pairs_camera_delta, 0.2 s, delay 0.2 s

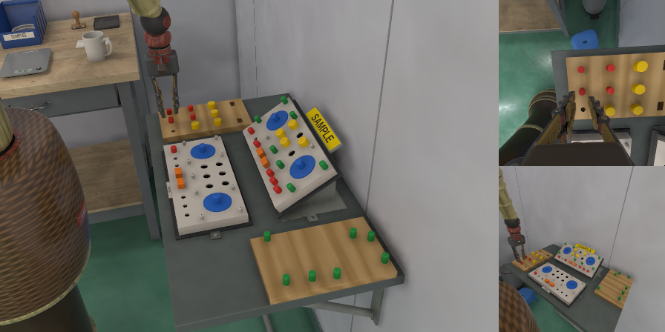R -248 -179 1553, 4 81 58, 97 -16 16, 27. Base. Camera 848, -4 -80 -60

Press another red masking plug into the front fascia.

position x=+0 y=+3 z=+16 rotation rx=+0.6 ry=-0.1 rz=+0.0 | base forward=+0 left=+0 turn_left=+0.0
